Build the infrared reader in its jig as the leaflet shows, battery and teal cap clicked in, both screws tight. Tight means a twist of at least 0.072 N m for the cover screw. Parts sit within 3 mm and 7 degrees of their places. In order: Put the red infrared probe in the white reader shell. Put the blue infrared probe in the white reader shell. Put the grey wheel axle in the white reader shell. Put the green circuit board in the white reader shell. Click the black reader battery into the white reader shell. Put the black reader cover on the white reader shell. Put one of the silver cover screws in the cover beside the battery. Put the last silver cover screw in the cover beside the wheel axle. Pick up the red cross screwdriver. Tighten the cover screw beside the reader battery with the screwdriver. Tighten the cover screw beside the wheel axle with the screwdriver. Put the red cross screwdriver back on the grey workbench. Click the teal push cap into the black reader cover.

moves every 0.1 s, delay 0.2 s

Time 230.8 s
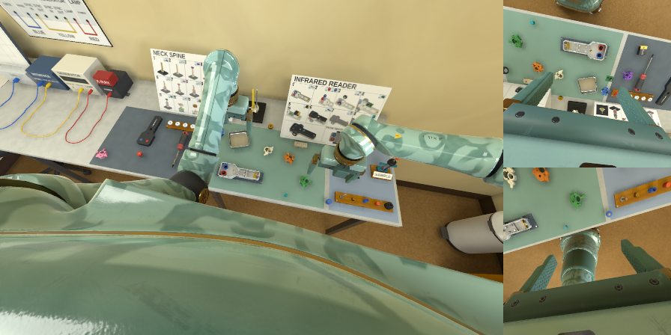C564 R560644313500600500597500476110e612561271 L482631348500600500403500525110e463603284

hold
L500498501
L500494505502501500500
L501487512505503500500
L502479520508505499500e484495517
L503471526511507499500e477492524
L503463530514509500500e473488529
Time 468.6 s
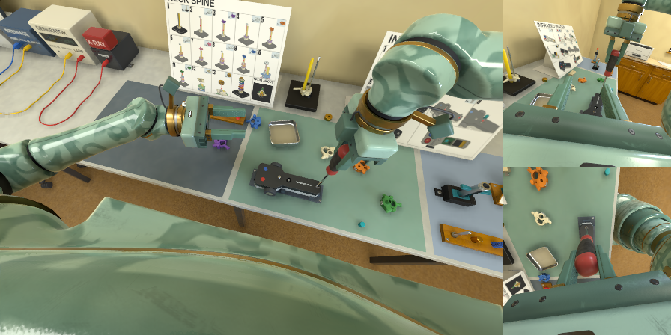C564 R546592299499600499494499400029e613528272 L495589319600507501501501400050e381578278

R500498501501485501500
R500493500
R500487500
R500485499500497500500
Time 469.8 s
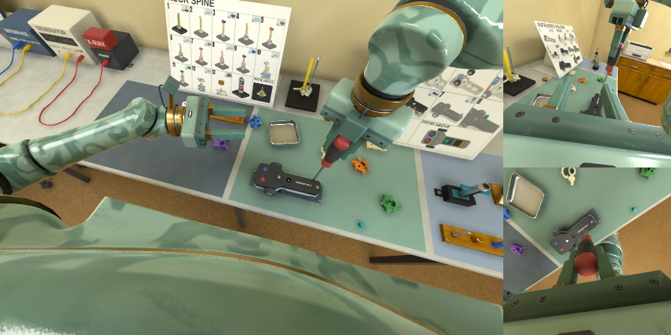C564 R539585301499600499584500446029e608519274 L495589319600507501501500400050e381578278

R468501508500445501500
R469501508500447501500
R474500506501456501500
R480500505501466501500
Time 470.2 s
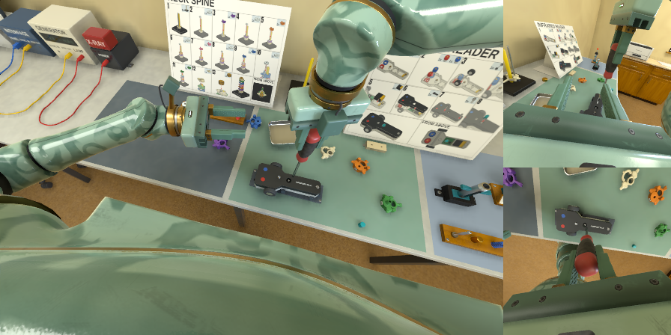C564 R525586304501600498597500524029e594515283 L495589319600507501501500400050e381578278

R489499502500481500500
R497499500500493500500
hold
hold
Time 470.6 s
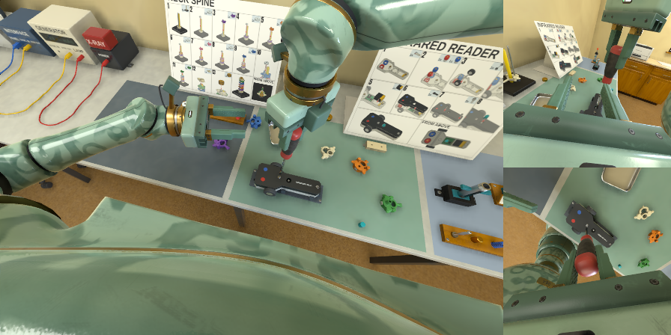C564 R518586306501600499579500561029e585514287 L495589319600507501501500400050e381578278

hold
hold
R500505500
R500510499501500499500
R500512499
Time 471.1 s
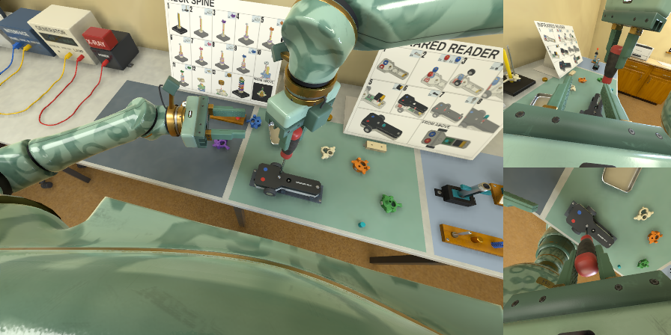C564 R518586306501600499579500561029e586513287 L495589319600507501501500400050e381578278

R499511500
R500510500
R500508499500504500500
R500505500500525500500
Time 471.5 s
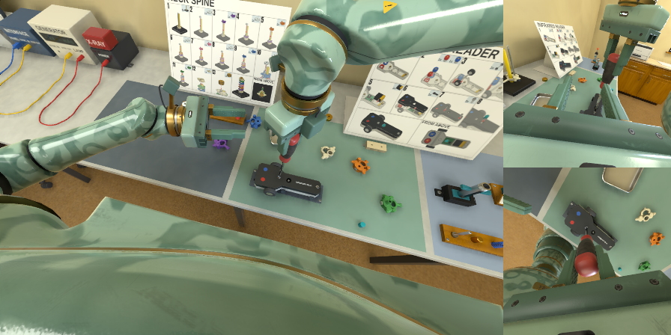C564 R518591306502600500579499561029e585516288 L495589319600507501501500400050e381578278

R500505500500547499500
R500505500500559500500
R500505500500562500500e505518502
R500505500500562500500
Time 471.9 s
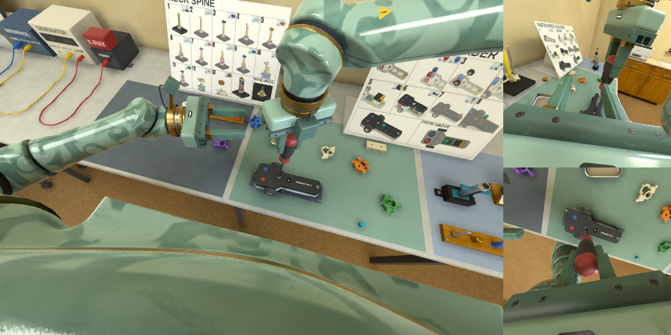C564 R518592306502600499598498521029e585518289 L495589319600507501501501400050e381578278

R500505501500563500500
R500504501500562500500
R500504501500563500500
R500504501501563500500
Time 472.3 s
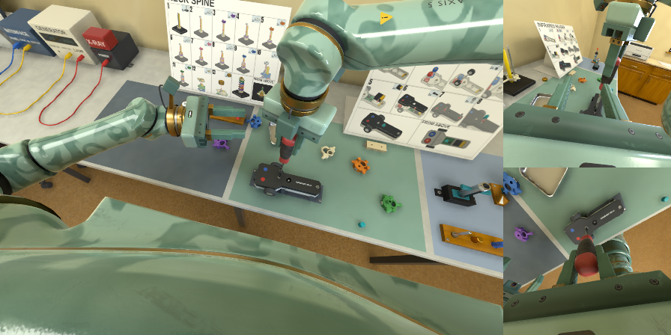C564 R518592306501600498577498436029e586523289 L495589319600507501501500400050e381578278

R500504501501563500500
R500504501501562500500e505520500
R500504501501562501500
R500504501501563501500
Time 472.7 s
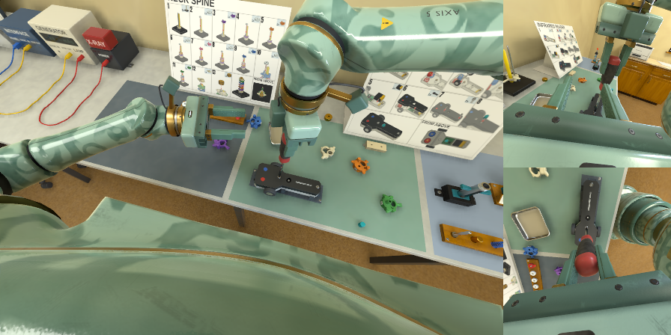C564 R518592307500600498498498400029e587528289 L495589319600507501501501400050e381578278

R500504501501563501500
R499504501501563501500
R499504501501562501500
R499504502502562501500e501524498
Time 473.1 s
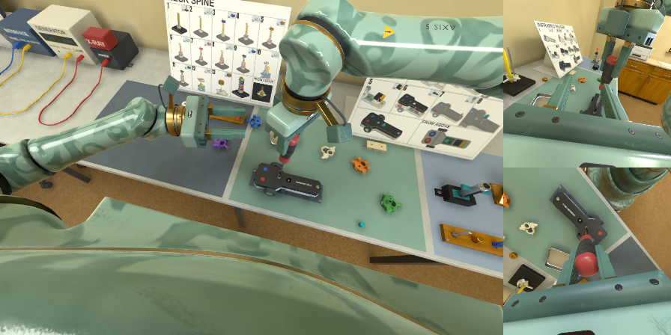C564 R518591307500600499420499440029e588535289 L495589319600507501501501400050e381578278

R499504501502562501500
R500504501502563501500
R500504502502563501500
R499504502502562501500
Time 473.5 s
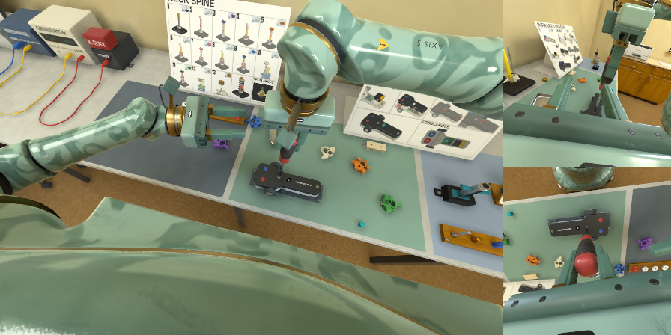C564 R518592307501600501403501525029e588542289 L495589320600507501501501400050e381578278

R499504502502562501500
R499504501502563501500e500511498
R499504501502563501500e501504499
R499504501502563501500e500507499
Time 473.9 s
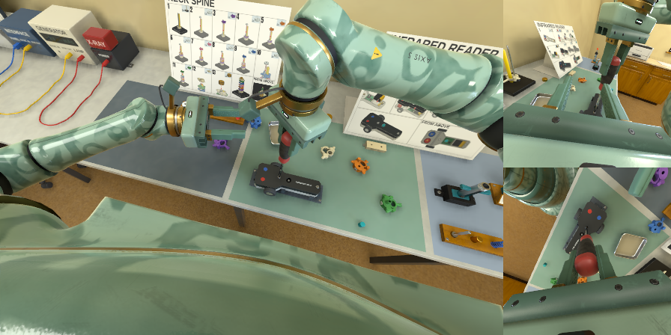C564 R518592307503600500459501591029e586549289 L495590319600507501501501400050e381578278

R498504501502562501500
R498504502502562500500
R499504502502559501500
R499504502502538501500
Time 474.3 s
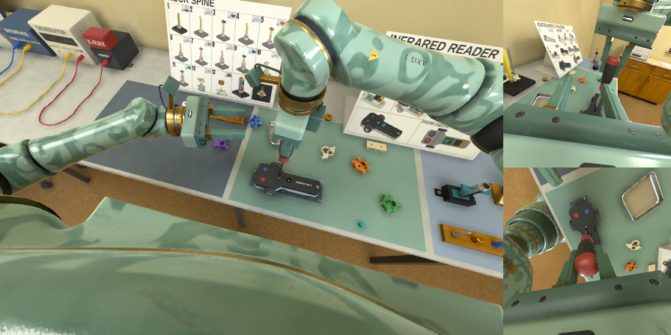C564 R518592306503600499546500589029e585550289 L495589319600507501501500400050e381578278

hold
hold
hold
R500499501502492501500
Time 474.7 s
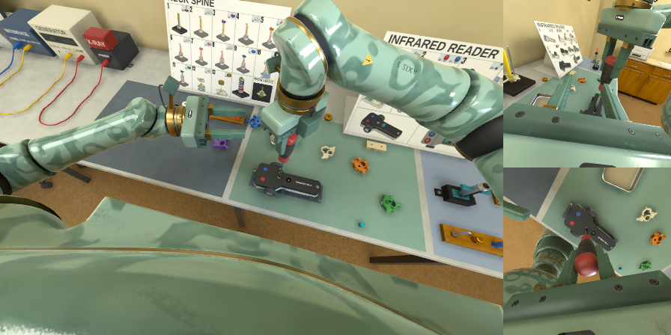C564 R517592307503600498580499560029e584555289 L495589319600507501501501400050e381578278

R499494500502482502500
R499493500501465502500
R499496499501449501500
R500499497500441500500
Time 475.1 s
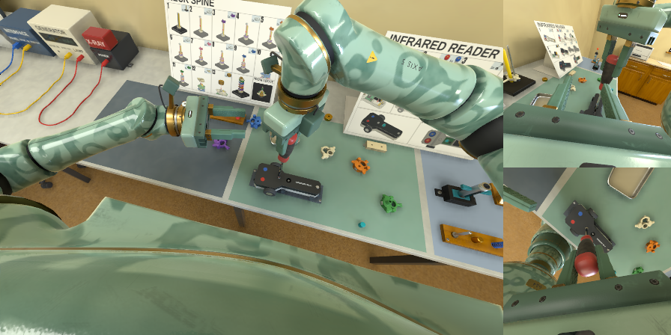C564 R517590307502600499568499574029e584553289 L495589319600507501501500400050e381578278

R500499497500440500500
R500498497500441501500
R501498498500440501500
R502499498500440500500e505486499
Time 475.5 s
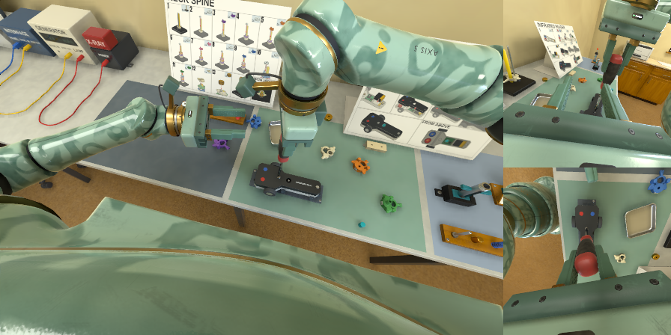C564 R517590306502600501490499599029e586546289 L495589319600507501501500400050e381578278

R502499498500440500500
R501499498500440500500
R502499499500439500500
R502499500500440501500
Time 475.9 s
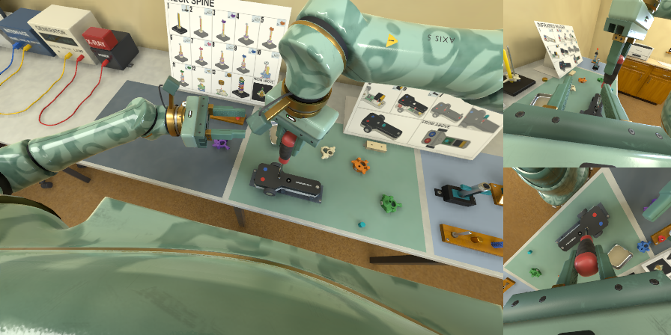C564 R518590305500600502417499556029e588540289 L495589319600507501501500400050e381578278

R502499500500440501500
R503499500500440500500
R502499501500440500500
R501499501500440500500
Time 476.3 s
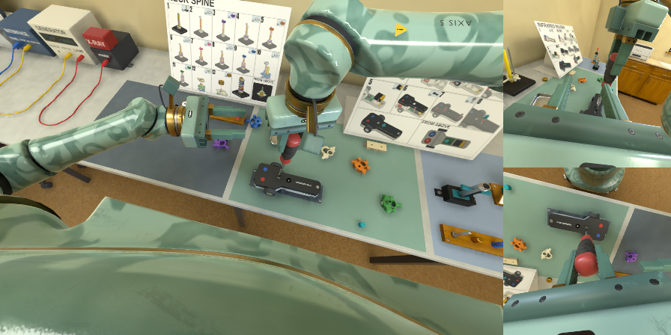C564 R518590305499600501404499471029e590532288 L495589319600507501501500400050e381578278

R501499502500439501500
R501499502500440501500e499491499
R501499502500440500500
R500499501500440500500
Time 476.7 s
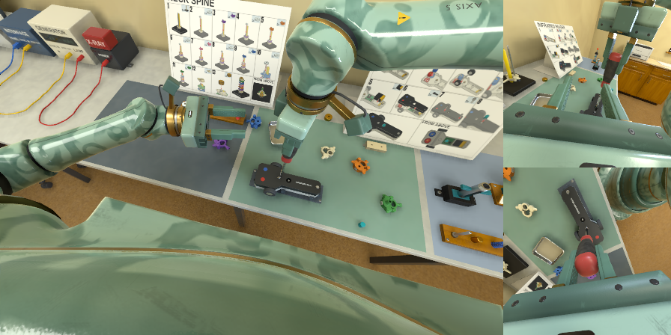C564 R519590306498600500461499408029e590526288 L495589319600507501501500400050e381578278

R499499502500439500500
R499499502500439500500
R499499501499440500500
R498499500499439500500
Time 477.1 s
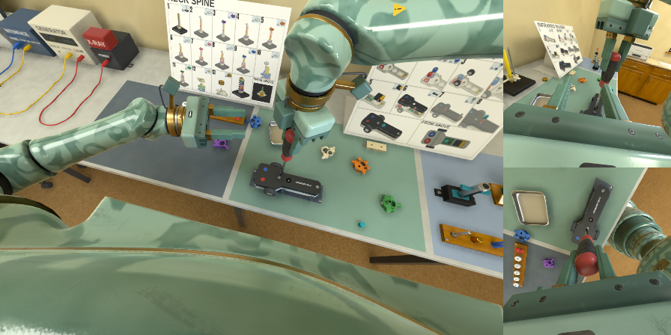C564 R519590307500600499546499411029e588522288 L495590319600507501501500400050e381578278

R498499500500440501500
R498499500500440501500
R498499499500439500500
R498499499500439500500
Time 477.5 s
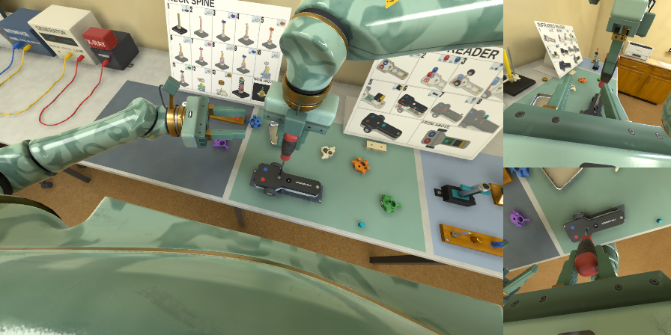C564 R518590307501600499598499478029e586517288 L495590319600507501501500400050e381578278

R498499499500444500500
R499499499500464500500
R499499499500486500500
hold
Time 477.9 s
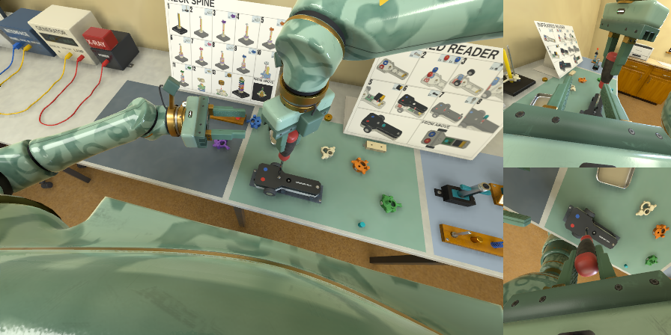C564 R518590307502600500582499557029e583513288 L495590319600507501501500400050e381578278

R500499500
hold
R501500499
R502501497501500501500
R503503496
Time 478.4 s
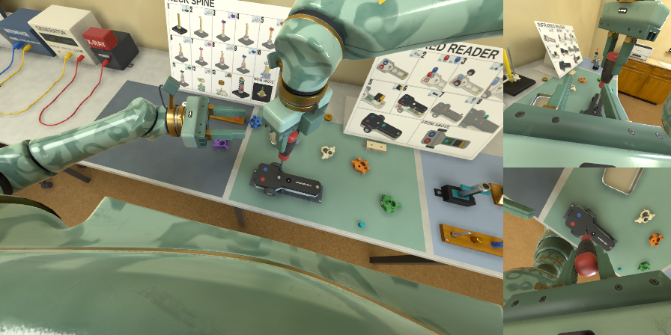C564 R517590307502600500579499561029e583513288 L495590319600507501501500400050e381578278

R503506497
R502508499500504500500
R500505499500525500500e501511502
R500503500500547499500
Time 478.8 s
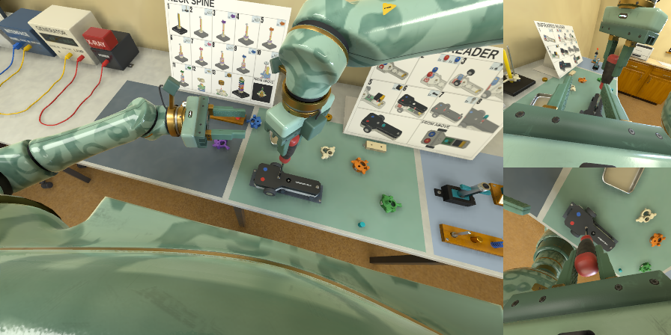C564 R518592306501600500580499561029e584514287 L495590319600507501501500400050e381578278

R500503500500560500500
R500503500500563500500
R500503500500563500500
R499503501500562500500
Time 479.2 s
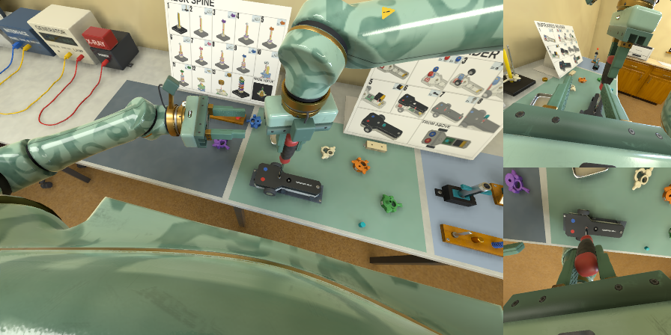C564 R518592306501600500600499498029e585517288 L495589319600507501501500400050e381578278

R499503501500563500500
R499502501500563500500
R500502501500562500500
R500502501500563500500e504518501
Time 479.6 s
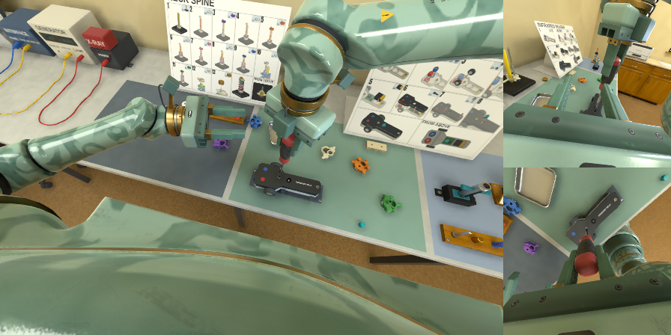C564 R518592306501600499561499421029e586521289 L495589319600507501501500400050e381578278

R500502501501563500500
R500502501501563501500
R500502501501562501500
R500502502501562501500
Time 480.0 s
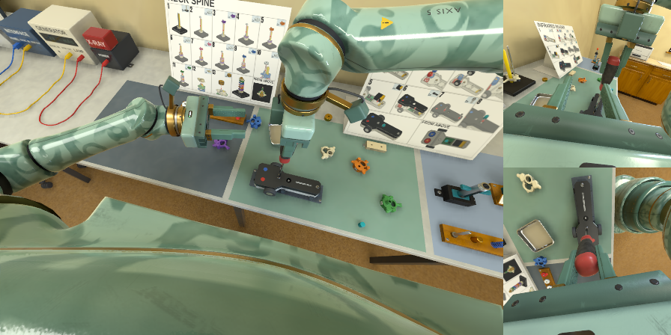C564 R518592306500600499475499403029e587527289 L495589319600507501501501400050e381578278

R499503502501563500500
R499503501501563500500
R500503501501562501500
R500503501502562501500e504523498
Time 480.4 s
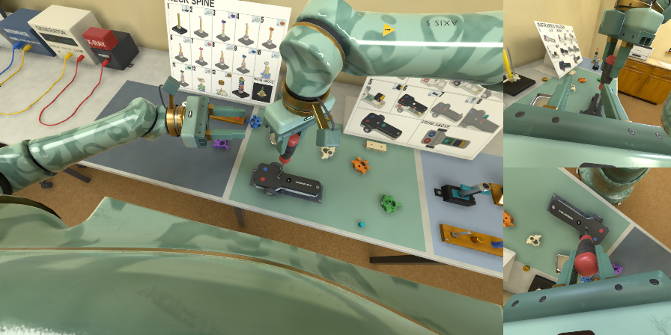C564 R518592307500600499409499459029e588532289 L495589319600507501501500400050e381578278

R500503501501563501500
R499503502501563501500
R499503502501562501500
R499503501502563501500
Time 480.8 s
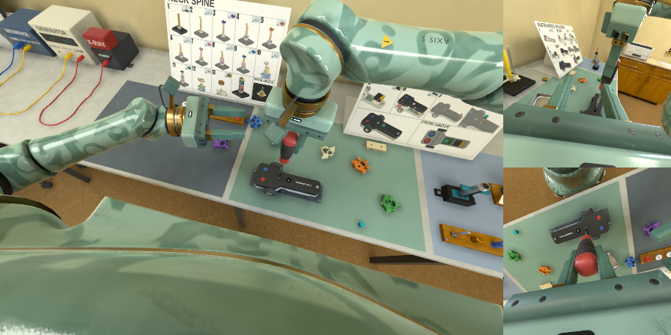C564 R518592307500600500411500546029e589540289 L495590320600507501501501400050e381578278

R499503501502563501500
R499503501502563501500
R499503502502563501500
R499503502502563501500e495526497
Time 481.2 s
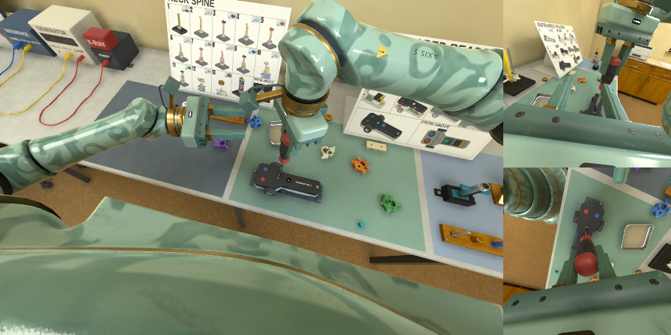C564 R518592306501600500480500598029e588546289 L495590320600507501501501400050e381578278

R499503502502563501500
R499503502502559501500
R499503502502538501500
hold
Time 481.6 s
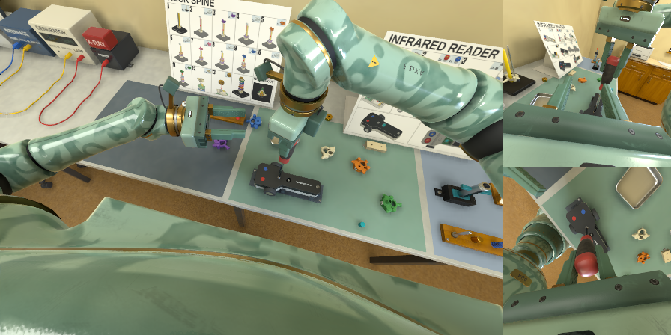C564 R518592306502600499565499576029e585554288 L495589319600507501501500400050e381578278

hold
hold
R499498502502493501500
R499494501502482501500
